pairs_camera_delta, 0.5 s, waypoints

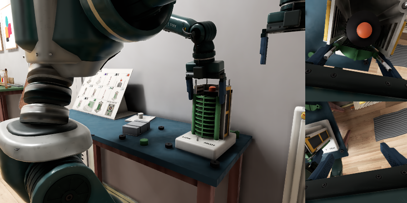R 358 -110 508, 0 98 18, 75 12 -65, 108. L 178 -13 648, 14 93 34, 76 12 -64, 99. Base. Camera 285, 0 -98 -18

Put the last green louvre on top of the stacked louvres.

R: position x=-1 y=+0 z=+7 rotation rx=-0.3 ry=+1.2 rz=+0.5 | L: position x=-4 y=-2 z=-5 grip=+11 | base forward=+0 left=+0 turn_left=+0.0
